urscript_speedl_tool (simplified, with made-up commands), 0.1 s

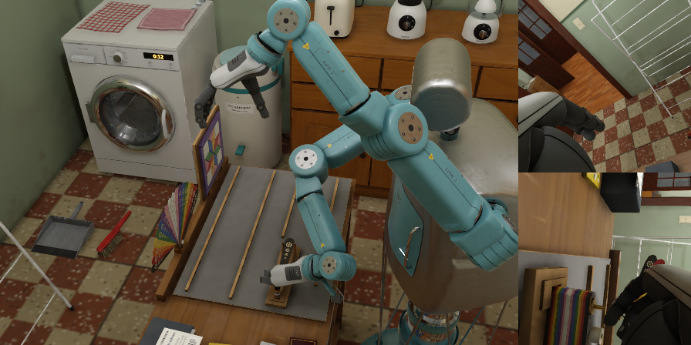R 3 1155 981, -22 68 70, -97 -5 -25, 13, tips 17 27 106, 17 67 108, 7 44 74. L -72 589 891, 0 100 0, 99 0 12, 96, tips 15 12 123, 21 -106 124, 4 -106 125. Base. Camera 1225, -3 63 77, 100 4 0

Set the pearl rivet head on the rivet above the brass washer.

right: speedl(in_tool([0.013, -0.004, 0.014, 0.00, 0.00, 0.00]), a=5)
right: rq_move(226)
right: set_thumb([0.000, 0.018, 0.000])
right: set_index([0.001, -0.036, -0.001])
right: set_middle([0.000, 0.000, 0.000])
left: speedl(in_tool([0.000, 0.000, 0.000, 0.00, 0.00, 0.00]), a=5)
left: rq_move(0)
left: set_thumb([0.000, 0.000, 0.000])
left: set_index([0.000, 0.000, 0.000])
left: set_middle([0.000, 0.000, 0.000])
set_base([0.000, 0.000, 0.00])
